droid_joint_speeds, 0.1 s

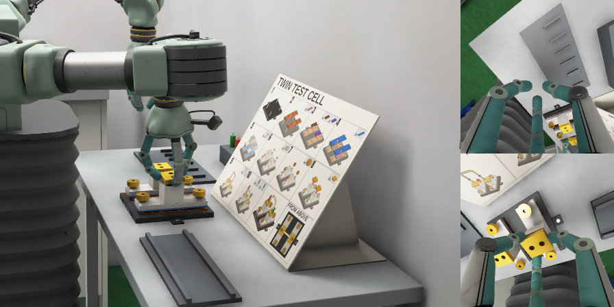R joints 98 40 -98 131 -121 93 32, 389 -126 85, 9 11 -99, -85 -51 -13, 42, tips 0 -31 146, 24 13 145, -25 13 146. L joints 128 44 -125 122 -95 85 42, 407 221 156, 0 0 -100, 100 0 0, 21, tips 0 19 147, 16 -9 147, -16 -9 147. Torso joints 339. Base. Camera 10 -1537 535, 32 91 -27, 95 -32 4

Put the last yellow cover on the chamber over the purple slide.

[0.01, -0.01, -0.01, -0.04, 0.07, 0.03, -0.05, 0.81, 0.000, 0.000, 0.000, 0.000, 0.000, 0.000, 0.000, 0.000, 0.000, 0.00, 0.00, 0.00, 0.00, 0.00, 0.00, 0.01, 0.85, 0.000, 0.000, 0.000, 0.000, 0.000, 0.000, 0.000, 0.000, 0.000, 0.000, 0.000, 0.000, 0.00]
